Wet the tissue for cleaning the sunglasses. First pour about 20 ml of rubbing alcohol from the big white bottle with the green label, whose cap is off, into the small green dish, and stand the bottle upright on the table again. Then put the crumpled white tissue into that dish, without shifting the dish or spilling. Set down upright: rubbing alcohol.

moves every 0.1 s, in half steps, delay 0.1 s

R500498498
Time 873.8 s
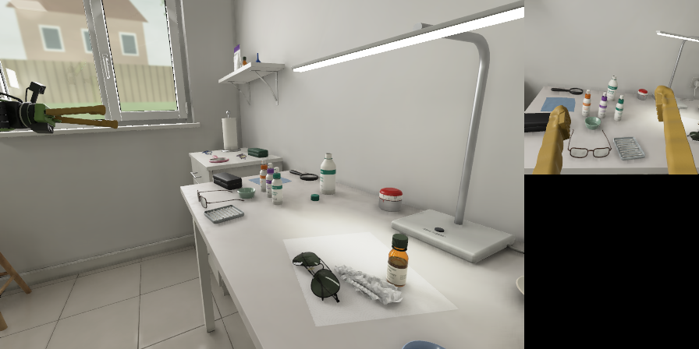C514 R392498427596507528529464411096e324384338

R506500501
R519502504500502502500
R541508510503504505500
R561512515504506509500
R578516522504508509500
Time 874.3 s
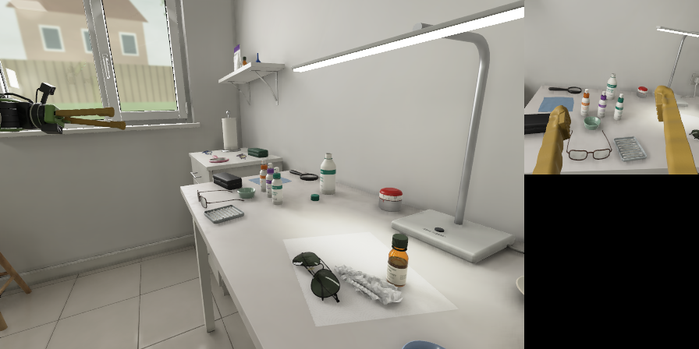C514 R401500430596511526528467410096e326385341

R589520526506510511500
R594522529506510511500
R596520526506510511500
R596520526507510513500
R596522528507510513500
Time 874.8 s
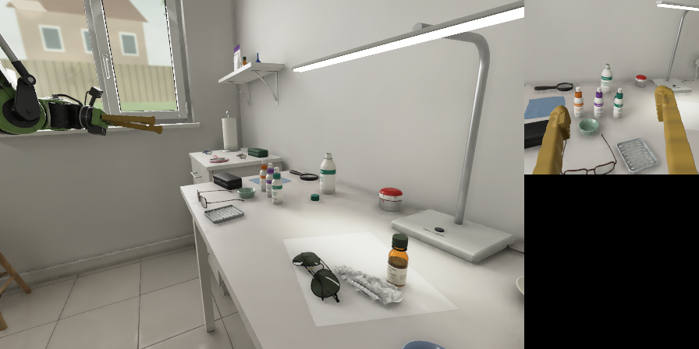C514 R426507437596519518523475406096e335387353

R594522529504510511500
R596522528504510511500
R596520526507510513500
R596520528507508513500
R594522529506508511500
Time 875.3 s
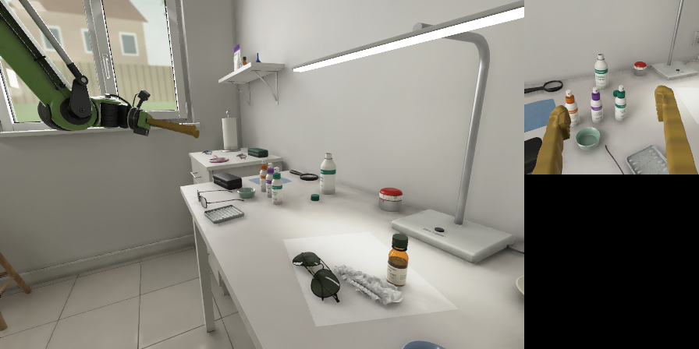C514 R453513445595530511516482403096e346392362

R594522529506510511500
R594522529507510513500
R596522526507510513500
R596520526504510511500
R594520529504508511500
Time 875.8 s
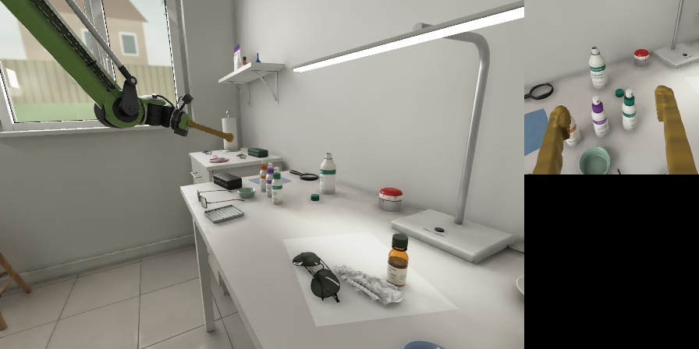C514 R479520453592540503508489401096e360399372

R594520529506508511500
R594522529506510511500
R594522529506510511500
R594520527506508511500
R594522527506508511500
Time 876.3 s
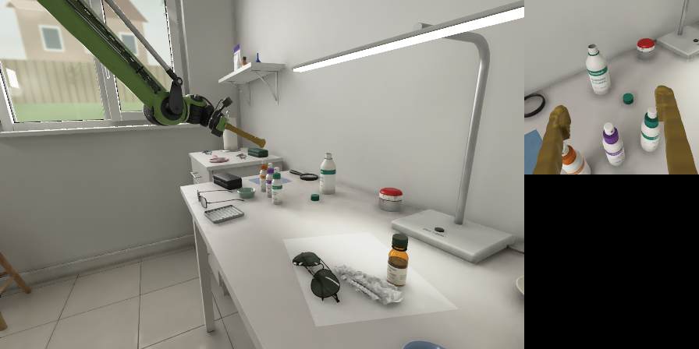C514 R505526461587550498500495400096e375409380

R594522527506508511500
R593526525506508511500
R593528521506508509500
R587532516506506507500
R577532508
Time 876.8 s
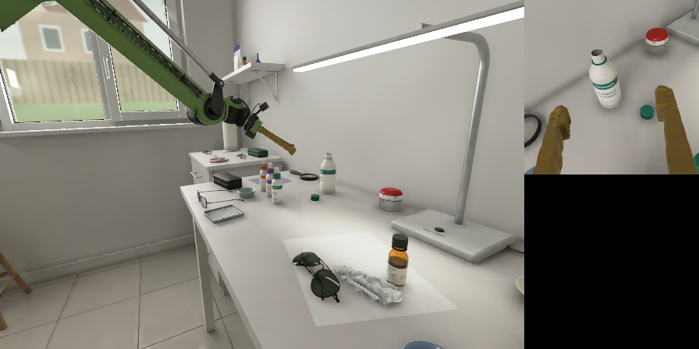C514 R531534468581558493492499400096e391424387

R560528501502500502500
R539522500
R520512498
hold
hold
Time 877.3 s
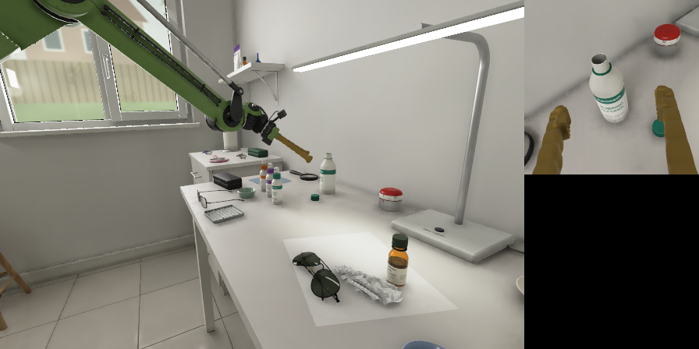C514 R541540468581559494492500400096e397431389

R500496498
hold
hold
hold
R500496498
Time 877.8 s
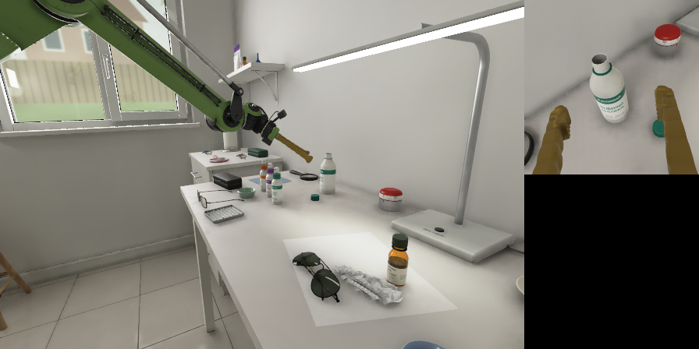C514 R541540468581559494492500400096e397431389

hold
R499496496
hold
hold
R510508500
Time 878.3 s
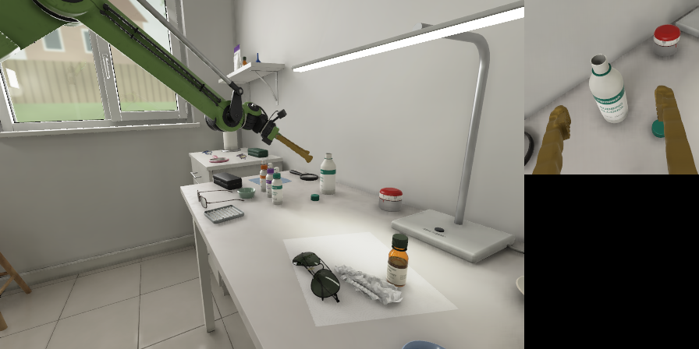C514 R541539468581559494492500400096e397431389

R524520499
R543534499
R555544498
R561550497
R556546496
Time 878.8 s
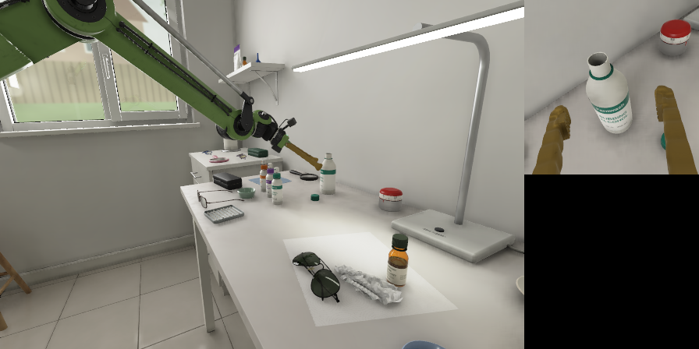C514 R553550468581559494492500400096e406442391

R542532497
R530522496500500500500
R516508497
hold
hold
